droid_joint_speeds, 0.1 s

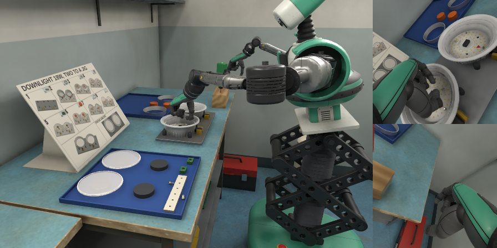R joints 141 124 -108 122 -106 75 -172, 383 -519 898, 1 -1 -100, 99 -17 1, 35, tips 15 13 125, 15 81 125, 6 43 74, -10 40 66, -22 39 59. L joints 108 63 -102 117 72 -48 35, 527 144 832, -5 -7 -100, -88 47 0, 5, tips 18 -32 106, 18 -62 108, 6 -43 74, -10 -40 66, -22 -39 60. Torso joints 158. Base. Camera 263 1178 1229, 22 -91 -36, -97 -24 0

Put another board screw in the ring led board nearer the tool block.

[0.00, -0.01, -0.01, 0.00, 0.00, 0.00, 0.01, 0.64, 0.000, 0.000, 0.000, 0.000, 0.000, 0.000, 0.000, 0.000, 0.000, 0.000, 0.000, 0.000, 0.000, 0.000, 0.000, 0.00, 0.54, 0.12, -0.11, 0.83, -0.02, -1.21, 0.94, 0.000, 0.000, 0.000, 0.000, 0.000, 0.000, 0.000, 0.000, 0.000, 0.000, 0.000, 0.000, 0.000, 0.000, 0.000, 0.000, 0.000, 0.000, 0.00]
